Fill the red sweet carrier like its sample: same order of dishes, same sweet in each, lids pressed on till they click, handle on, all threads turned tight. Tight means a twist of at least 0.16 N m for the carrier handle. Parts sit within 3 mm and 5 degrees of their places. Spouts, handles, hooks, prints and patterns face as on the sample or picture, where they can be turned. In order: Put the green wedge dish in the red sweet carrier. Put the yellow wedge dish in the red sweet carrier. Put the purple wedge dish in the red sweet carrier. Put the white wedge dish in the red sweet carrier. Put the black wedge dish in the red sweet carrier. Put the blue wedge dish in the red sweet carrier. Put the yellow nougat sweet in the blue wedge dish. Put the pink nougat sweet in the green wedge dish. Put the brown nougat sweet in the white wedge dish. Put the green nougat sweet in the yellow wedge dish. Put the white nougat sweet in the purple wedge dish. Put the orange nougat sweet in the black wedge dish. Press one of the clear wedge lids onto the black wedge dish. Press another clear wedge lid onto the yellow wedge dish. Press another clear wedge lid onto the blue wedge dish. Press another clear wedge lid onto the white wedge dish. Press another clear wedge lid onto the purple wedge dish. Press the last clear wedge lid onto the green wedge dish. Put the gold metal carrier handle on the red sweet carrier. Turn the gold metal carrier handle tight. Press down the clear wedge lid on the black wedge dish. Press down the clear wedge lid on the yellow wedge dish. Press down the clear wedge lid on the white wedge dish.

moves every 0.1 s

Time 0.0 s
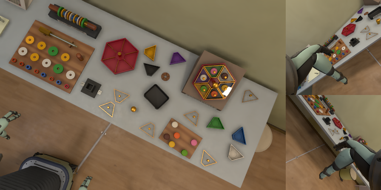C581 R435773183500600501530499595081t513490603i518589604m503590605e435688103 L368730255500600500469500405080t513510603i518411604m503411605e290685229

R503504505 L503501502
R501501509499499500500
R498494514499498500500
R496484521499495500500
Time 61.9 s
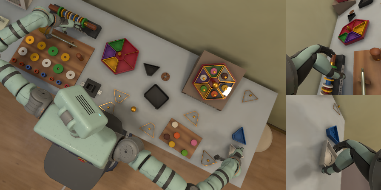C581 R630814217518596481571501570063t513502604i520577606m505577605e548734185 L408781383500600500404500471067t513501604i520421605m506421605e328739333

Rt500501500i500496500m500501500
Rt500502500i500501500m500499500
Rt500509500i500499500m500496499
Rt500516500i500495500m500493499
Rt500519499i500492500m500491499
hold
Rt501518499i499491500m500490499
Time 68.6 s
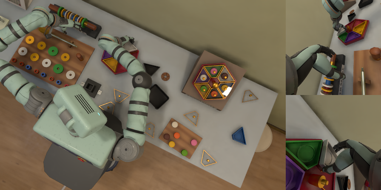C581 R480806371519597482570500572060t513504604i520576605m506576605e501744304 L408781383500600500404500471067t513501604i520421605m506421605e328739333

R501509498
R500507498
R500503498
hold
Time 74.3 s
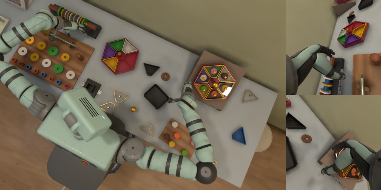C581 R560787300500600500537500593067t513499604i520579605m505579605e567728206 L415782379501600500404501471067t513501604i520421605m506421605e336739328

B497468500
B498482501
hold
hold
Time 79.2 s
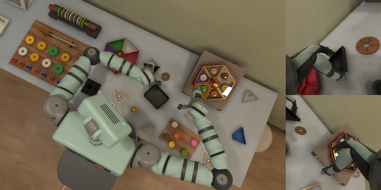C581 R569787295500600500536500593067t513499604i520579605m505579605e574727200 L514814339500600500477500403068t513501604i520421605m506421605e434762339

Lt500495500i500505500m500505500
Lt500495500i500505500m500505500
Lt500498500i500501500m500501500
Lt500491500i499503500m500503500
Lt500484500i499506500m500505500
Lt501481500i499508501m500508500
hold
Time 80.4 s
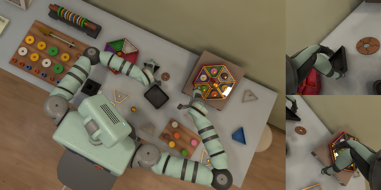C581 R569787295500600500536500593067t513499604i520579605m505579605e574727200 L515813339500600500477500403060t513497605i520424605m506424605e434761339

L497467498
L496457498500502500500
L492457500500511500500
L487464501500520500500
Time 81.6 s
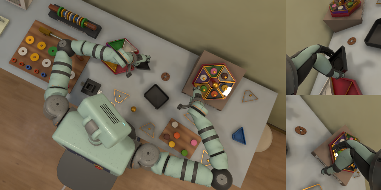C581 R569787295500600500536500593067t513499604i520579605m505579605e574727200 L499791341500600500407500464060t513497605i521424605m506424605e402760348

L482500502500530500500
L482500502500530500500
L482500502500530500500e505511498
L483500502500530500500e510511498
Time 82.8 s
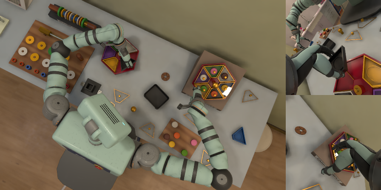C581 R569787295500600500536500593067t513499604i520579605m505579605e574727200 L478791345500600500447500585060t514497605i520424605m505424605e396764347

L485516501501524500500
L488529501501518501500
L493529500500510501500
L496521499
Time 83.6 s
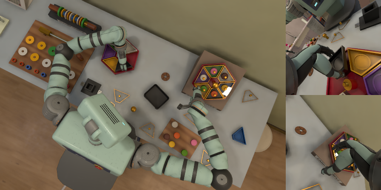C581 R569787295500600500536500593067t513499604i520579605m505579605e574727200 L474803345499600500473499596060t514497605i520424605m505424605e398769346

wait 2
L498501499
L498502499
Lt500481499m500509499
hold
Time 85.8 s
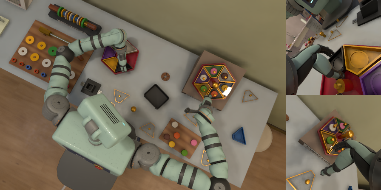C581 R584788283504600497557500582074t513496604i520582605m505583605e570724191 L473810345500600500474500597063t513499604i520423605m506423605e398773345

R547502465497522496500 Lt500502500i500498500m500498500
R547502465496522495500 L498499499i500498500m500498500
R547502465496521496500 L498492499m500498500
R547502464495521496500 L498483500m500499500
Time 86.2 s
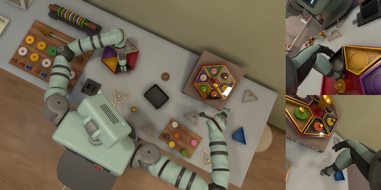C581 R606789267507599489580500560074t513496604i520582605m505583605e566722185 L473809345500600501474499597067t513501604i520421605m506421605e398772345

R547502464495521497500 L497469500499499499500
R547502465495522497500 L494459502499496499500
R547503465495522497500 L482462509500487500500
R544507466495520498500 L470471516499477500500e479488501
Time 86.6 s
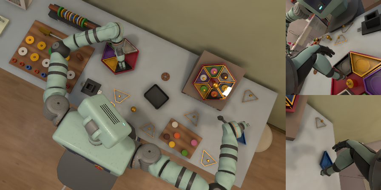C581 R628791251505598480595501530074t513496604i520582605m505583605e567722186 L470793347500600501465499594067t513501604i520421605m506420605e393763347

R534518473496516498500 L463482519499472499500e472496497
R523529482497511498500 L461491520500471500500
R511528491498506498500 L462494521500470500500
R502522497 L462494521499470500500
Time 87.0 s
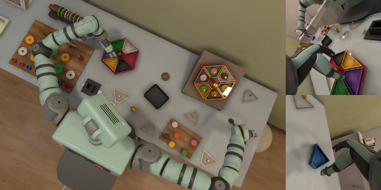C581 R639801242503597474599500513074t513496604i520582605m505583605e571727191 L455787356500600501428500569067t513501604i520421605m506420605e371759343

R498512499 L461494520499470499500
L461494520500470499500
L461494520500471500500
L461495520500471500500
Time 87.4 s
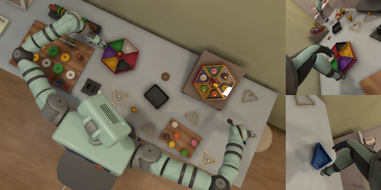C581 R639804242503597474599500513074t513496604i520582605m505583605e571728192 L439784366500600500405500530067t513501604i520421605m506420605e353753334

L464496518500473500500
L467496515500477500500
L474498511500483500500
L482499506500489500500
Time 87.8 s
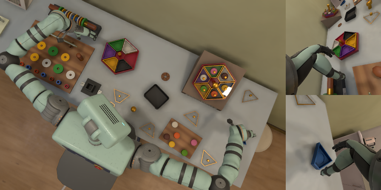C581 R639804242503597474599500513074t513496604i520582605m505583605e571728192 L426781373500600501400500496067t513501604i520421605m506420605e344744325

L489500502500494500500
hold
L495502498
hold
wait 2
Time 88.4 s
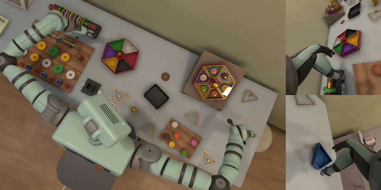C581 R639804242503597474599500513074t513496604i520582605m505583605e571728192 L424781374500600501400500490067t513501604i520421605m506420605e343742324

hold
R497500500 L495502498
hold
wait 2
R498504499
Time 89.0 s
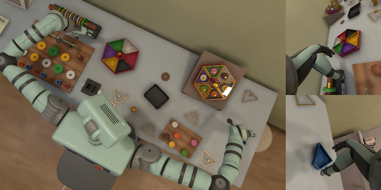C581 R639804242503597474599500513074t513496604i520582605m505583605e571728192 L424781374500600501400500490067t513501604i520421605m506420605e343742324

R498510499
R498515499
R498518499501500500500
R498516499
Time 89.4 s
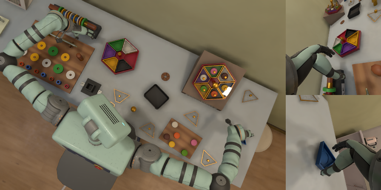C581 R639810242503597475599500513074t513496604i520582605m505583605e573730194 L424781374500600501400500490067t513501604i520421605m506420605e343742324

R498512499
R497506499
hold
hold
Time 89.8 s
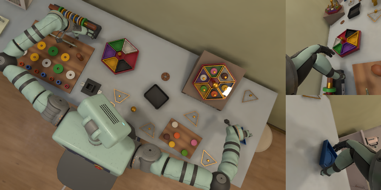C581 R639814242503597475599500513074t513496604i520582605m505583605e573731195 L424781374500600501400500490067t513501604i520421605m506420605e343742324

Rt500504500i500497500m500496500
Rt500506500i500494500m500494500
Rt500506500
Rt500506500i500494500m500495500
Rt500501500i500494500m500495500
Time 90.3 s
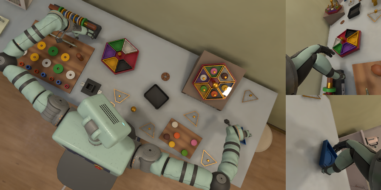C581 R639814242503597475599500513062t513502604i520576605m505577605e573731195 L424781374500600501400500490067t513501604i520421605m506420605e343742324

Rt500504500i500498500m500499500
Rt500511500i500496500m500497500
Rt500519500i500494501m500495500
Rt501520500i500492501m500492500
Rt501519499i499489500m500490499
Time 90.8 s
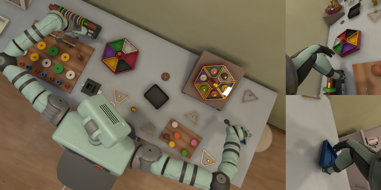C581 R639814242503597475599500513060t513504605i520576605m506576605e573731195 L424781374500600501400500490067t513501604i520421605m506420605e343742324

hold
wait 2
R498493499
R498486499
R498475500
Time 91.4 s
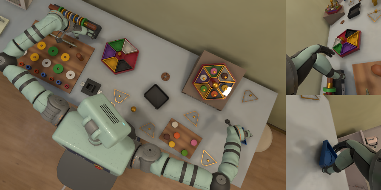C581 R640811242503597475599500513060t513503604i520575605m506576605e573730194 L424781374500600501400500491067t513501604i520421605m506420605e343742324

R497466500
R497463499
R498464499
R498472499
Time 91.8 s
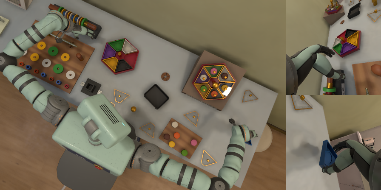C581 R639796242504597475599500513060t513503604i520575605m506576605e570725190 L424781374500600501400500490067t513501604i520421605m506420605e343742324

R498482499
R498491499
hold
hold
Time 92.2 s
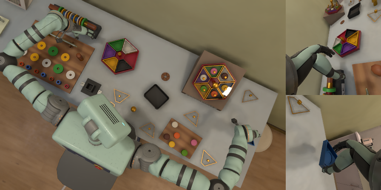C581 R639791242503597475599500513060t513503604i520575605m506576605e569724189 L424781374500600501400500490067t513501604i520421605m506420605e343742324

hold
B500502500
B498509500
B494519500
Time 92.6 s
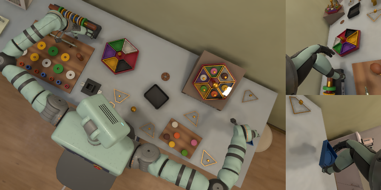C581 R637792242503597475599500513060t513503604i520575605m506576605e567724190 L422781375499600501400499490067t513501604i520421605m506420605e341742324

B491529500
B489538500
Rt502519499m499491499 L505501503 B488547500
R507506504 B486554500
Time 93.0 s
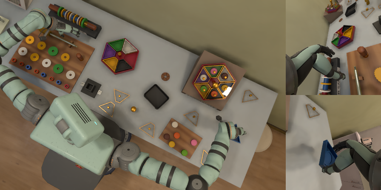C581 R618791247503597475599500513060t513503604i520575605m505576605e553726196 L403782378500600501401500490067t513501604i520421605m506420605e327745329

L504500502 B485559499
B484562500
B482564500
B481564501
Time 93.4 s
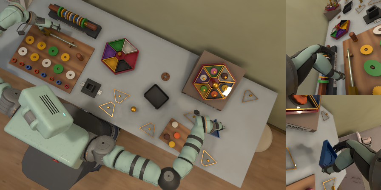C581 R590791253504597475599500513060t514503604i519575605m505576605e526727202 L375782384500600500401500490067t513501604i520421605m506420605e300745336

B482563501
B483560500
B484557502
B486555505
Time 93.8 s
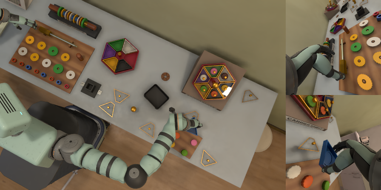C581 R561787258505597476599498514060t514503604i519575605m505576605e501728209 L344780388501600501401502489067t513501604i520421605m506420605e275746342

R514516509499500502500 B489546500
B494537499
B495525499
B493512499
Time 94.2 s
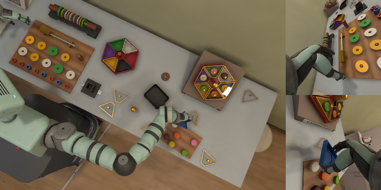C581 R551793261503597475599501513060t514503604i519575605m505575605e482726212 L336780392499600501400499490067t513501604i520421605m506420605e256743345

B494503500
R495497513t500519499i500490500m500492499
hold
hold
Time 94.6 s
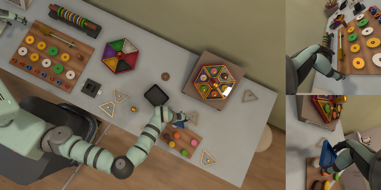C581 R549792264503597474599500513060t513503604i520575605m505576605e481727212 L333783394500600500401500490067t513501604i520421605m506420605e255746345

hold
hold
hold
hold
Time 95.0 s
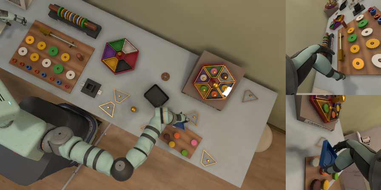C581 R548790262504597475599500513060t513503604i520575605m505576605e481726211 L332782393500600500401500490067t513501604i520421605m506420605e255745344

hold
hold
R496499505500501500500
R489498513500502500500
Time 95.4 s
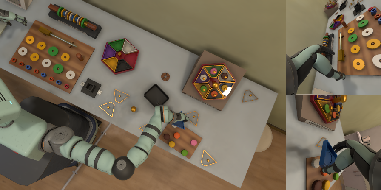C581 R547791264503597475599500512060t513503604i520575605m505576605e481727212 L333782393500600500401500490067t513501604i520421605m506420605e255745344

R482498524500503500500
R476499534500504500500
R471500541500505500500
R468500546500506500500
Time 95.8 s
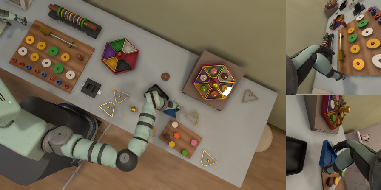C581 R536791281501597474600500505060t513503604i520575605m505576605e485731219 L333782393500600500401500490067t513501604i520421605m506420605e255745344

R466500548500506500500
R466499548501506500500
R466499548501506501500
R466499548500506501500e501510555
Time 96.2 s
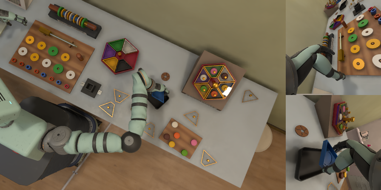C581 R521791303498597475600501496060t513503604i520575605m505576605e489737237 L333782393500600500401500490067t513501604i520421605m506420605e255745344

R466499547500506500500e496506556
R466498547500506500500
R466498547500506500500
R466500547500506500500
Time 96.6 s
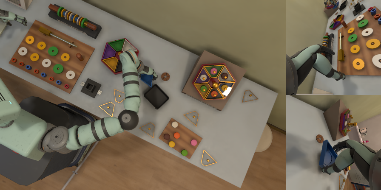C581 R506791325496597474599500487060t513503604i520575605m505576605e485739260 L333782393500600500401500490067t513501604i520421605m506420605e255745344

R466499548501506500500
R466499547501506500500
R466499547501506500500
R467503545501505500500
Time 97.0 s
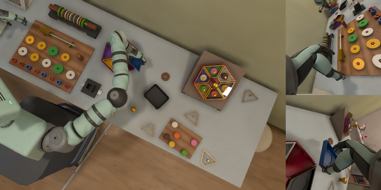C581 R491791347494597475597500477060t513503604i520575605m505576605e473739285 L333782393500600500401500490067t513501604i520421605m506420605e255745344

R474515535501504499500t499519499m501492499
R482527522500503499500
R492527510
R498520501501500500500
